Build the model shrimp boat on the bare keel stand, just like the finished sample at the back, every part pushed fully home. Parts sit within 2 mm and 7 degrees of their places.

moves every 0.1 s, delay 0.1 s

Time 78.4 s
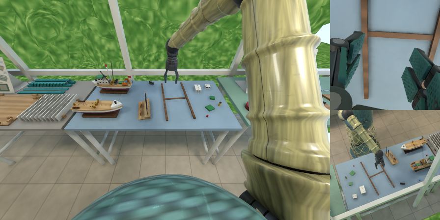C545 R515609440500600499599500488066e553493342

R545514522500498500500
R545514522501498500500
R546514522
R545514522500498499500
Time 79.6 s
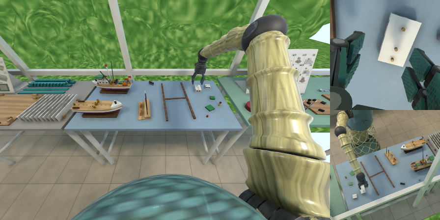C545 R572630467499600499600501495066e580522357

R507514504
hold
hold
hold
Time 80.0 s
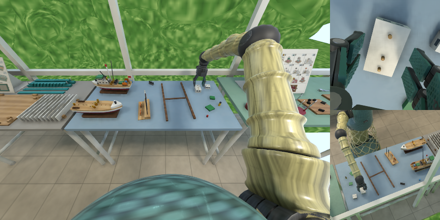C545 R575635469500600499600500496066e581528360

R499512500501500500500
R500522499
R500524499
R500517499
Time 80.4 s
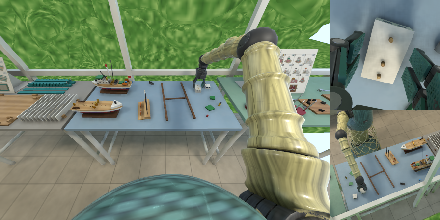C545 R575642469500600500600500496066e581530361

R499508499
R499502499
hold
R500500500500500500460
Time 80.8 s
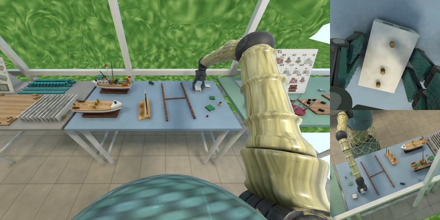C545 R575645469500600500600500496066e581533362

R500499500500500500460
R499499499500500500460
R499499499500500500460
R500499500500500500490
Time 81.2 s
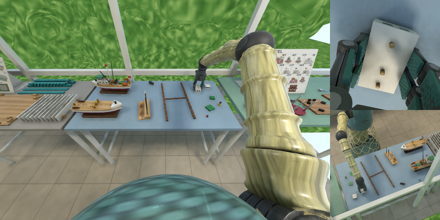C545 R575645469500600500600500496052e581533361

R500499500500500500490
R499499500500500500490
hold
hold
R500499499
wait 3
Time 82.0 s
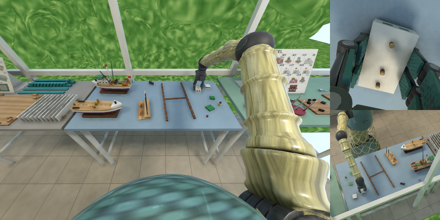C545 R575645469500600500600500496052e581533361

hold
hold
hold
R500498499
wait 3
R498484500500498499500
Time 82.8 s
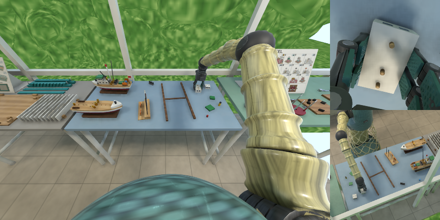C545 R575645468500600500600500496052e581533361

R496466500500495499500e503483493
R487454499500493500500
R479452498500491500500
R467458497500490500500
